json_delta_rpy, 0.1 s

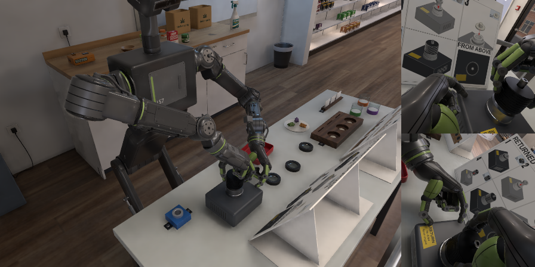R 456 -41 130, -1 -1 -100, 68 73 -1, 46, tips 14 15 124, 24 76 125, 7 77 125, -10 43 56, -22 42 51. L 457 27 75, 0 -85 -53, -100 1 -1, 41, tips 14 -10 118, 16 -88 122, 6 -43 74, -10 -40 66, -21 -39 60. Base. Camera 870 -567 734, -61 57 -55, 70 72 -3

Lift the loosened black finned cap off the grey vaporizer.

{"right": {"position": {"x": 0.0, "y": -0.2, "z": 1.5}, "grip": 0.32}, "left": {"grip": 0.43}}
